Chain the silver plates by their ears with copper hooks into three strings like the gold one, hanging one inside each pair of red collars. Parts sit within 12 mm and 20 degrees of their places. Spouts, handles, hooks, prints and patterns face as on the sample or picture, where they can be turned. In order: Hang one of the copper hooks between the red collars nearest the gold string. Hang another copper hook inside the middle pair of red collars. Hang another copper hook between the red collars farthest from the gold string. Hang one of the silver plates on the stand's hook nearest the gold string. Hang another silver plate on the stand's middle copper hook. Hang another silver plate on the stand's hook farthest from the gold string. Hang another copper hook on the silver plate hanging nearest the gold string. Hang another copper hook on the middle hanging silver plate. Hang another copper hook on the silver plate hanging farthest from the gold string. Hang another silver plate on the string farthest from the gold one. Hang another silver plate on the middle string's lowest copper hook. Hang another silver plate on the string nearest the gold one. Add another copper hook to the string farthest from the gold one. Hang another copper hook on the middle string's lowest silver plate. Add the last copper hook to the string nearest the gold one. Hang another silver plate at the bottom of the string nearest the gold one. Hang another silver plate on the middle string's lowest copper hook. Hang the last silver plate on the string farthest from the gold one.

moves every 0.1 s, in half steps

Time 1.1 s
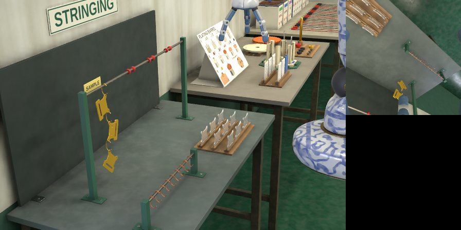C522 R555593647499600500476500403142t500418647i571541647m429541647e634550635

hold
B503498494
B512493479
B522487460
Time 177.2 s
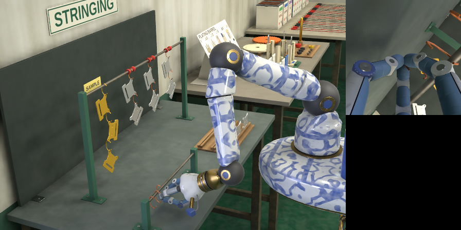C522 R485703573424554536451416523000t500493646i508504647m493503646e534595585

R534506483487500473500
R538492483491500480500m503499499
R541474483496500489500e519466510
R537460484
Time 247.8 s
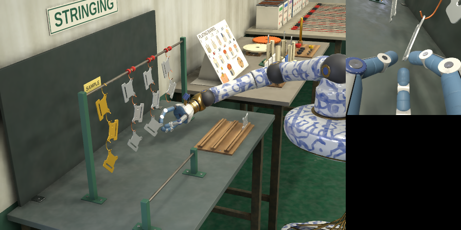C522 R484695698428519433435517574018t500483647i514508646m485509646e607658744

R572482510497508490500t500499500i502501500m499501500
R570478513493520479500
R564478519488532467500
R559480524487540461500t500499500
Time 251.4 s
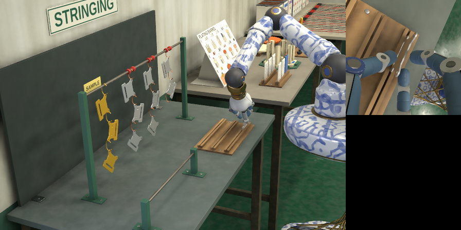C522 R565698716523585548590500456021t500481647i516509646m484510646e598599734

R500526500t500503499i497498499m502498499
R499518498t500507497i492495496m507495496e494518506
R500510500t500501500i499499500m500499500
Rt500504499i495497498m504497499
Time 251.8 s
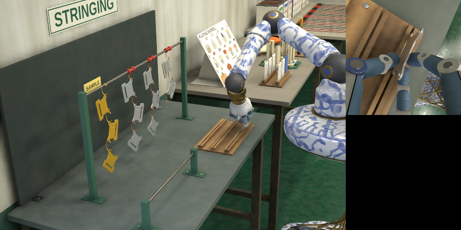C522 R565702716523585548590501457011t500486645i511506644m488507644e597603735

Rt500497502i503502503m497502503
Rt500501500i499500500m501500500
Rt500500501i501501502m499501502
Rt500504501i497498501m503499501
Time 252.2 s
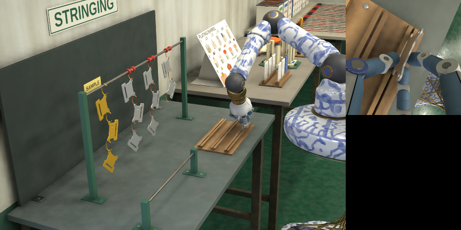C522 R566702716523585548590501457012t500486646i512507646m488507646e597603735

hold
Rt500505500i496498500m504497500
Rt500506500i495497500m505497500
Rt500501500i499499500m505497500
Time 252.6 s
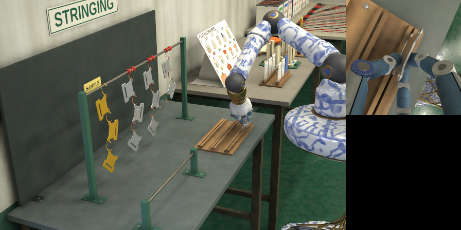C522 R566702716523585548590501457005t500490647i509506647m491506647e597603735

Rt500500499m505496499
Rt500506497i495496497m504496497
Rt500512495i488493493m510493493
Rt500516492i483490489m515491489
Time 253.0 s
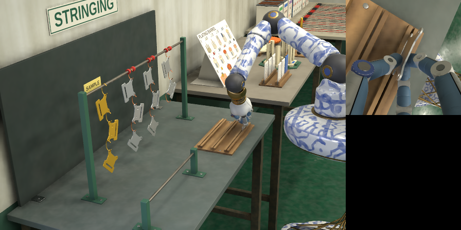C522 R566702716523585548590501457001t500490647i507505647m494505647e597603735

Rt500516492i483489489m516490489
R500498500m515489489
R500488500t500514492i485489489
R502474499
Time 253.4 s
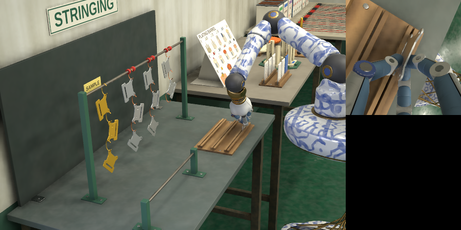C522 R565701716523585548590501457000t500492647i506505647m494505646e597602735

R502454499
R500438500
R501422502e533452493
R500416500e535454494
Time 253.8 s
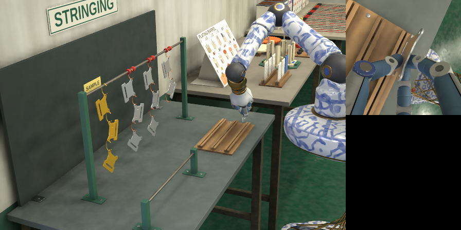C522 R566689715522585548590501457000t500492647i506505646m494505646e602594734

R501444502
R500478500
hold
hold
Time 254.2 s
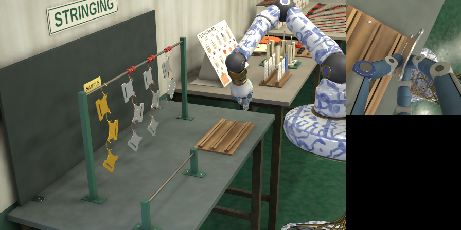C522 R566682715522585548590501457000t500492647i506505646m494505646e605590733

R473510506496482514500
R448520509492466527500
R436522509489458534500
R434522505488458536500t499515492m514490490e542518534
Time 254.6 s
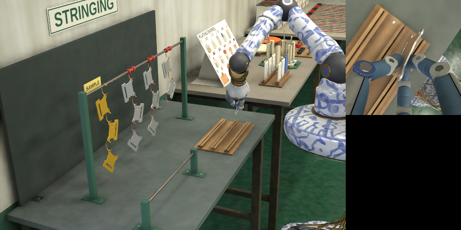C522 R556685717501589547596513474000t500492647i506505646m494505646e609590735

R435520503488458539500e548524540
R436518502488458539500e551528540
R439514498488458539500e553534541
R440512495489460541500
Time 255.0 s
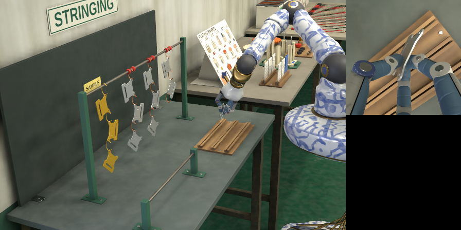C522 R542689717465587535593537500000t500492647i506505646m494505646e618596743

R441506494487460542500
R443504493489460541500
R448502493490460543500
R449500492490458543500
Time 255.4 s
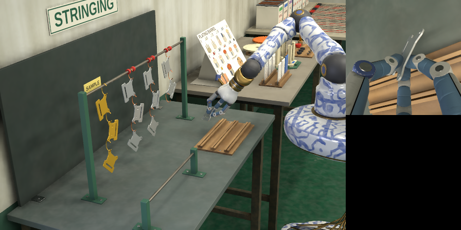C522 R529689716435575515576562520000t500492647i506505646m494505646e628607751

R454494492491458542500
R459492493493458541500
R462492494493456541500
R467490494493456541500
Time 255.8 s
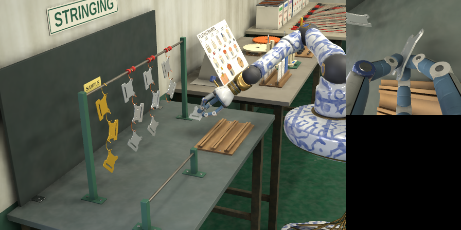C522 R520688714417554490548580535000t500492647i506505646m494505646e639623756

R470488496494456538500
R473486497494456538500
R477484499495454535500
R479484500495454535500
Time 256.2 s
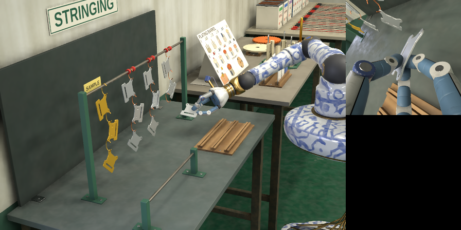C522 R514684712413531461513590542000t500492647i506505646m494505646e642636757

R482482501495452532500
R485482502494454531500
R483482503495456528500
R480484505496460525500
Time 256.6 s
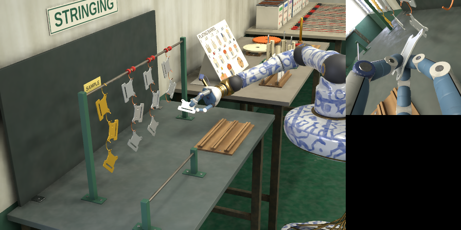C522 R511680712426512434480590538000t500492647i506505646m494505646e634644755

R468490509498470517500
R457496513499484510500
R454502512498494505500
R461506513
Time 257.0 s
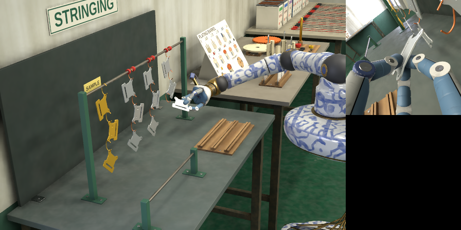C522 R504679714436505423467588533000t500492647i506505646m494505646e620648752

R477504508500500500500
hold
hold
hold
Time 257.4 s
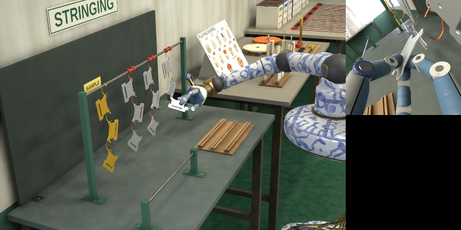C522 R501680715436505423467588533000t500492647i506505646m494505646e616648751

R497502502
R496506505
R496508505
R497506502
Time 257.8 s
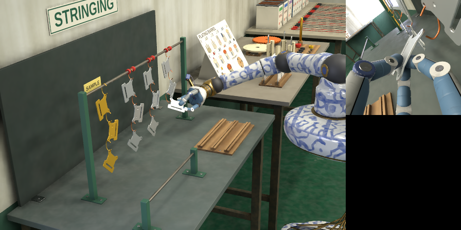C522 R500681716436505423467588533000t500492647i506505646m494505646e615649750

hold
hold
R500500500
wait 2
R500500500
R498502501
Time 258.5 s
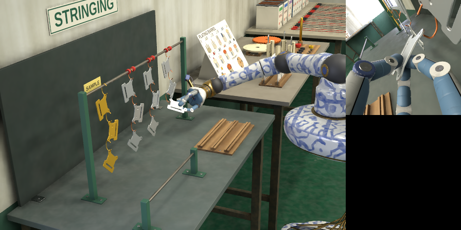C522 R500682716436505423467588533000t500492647i506505646m494505646e615649750

R498504501
R498506501
R498504501
R497504502
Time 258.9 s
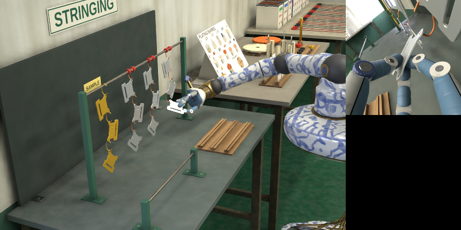C522 R499683716436505423467588533000t500492647i506505646m494505646e614650750

R497504502
R497504502
R498502501
hold
hold
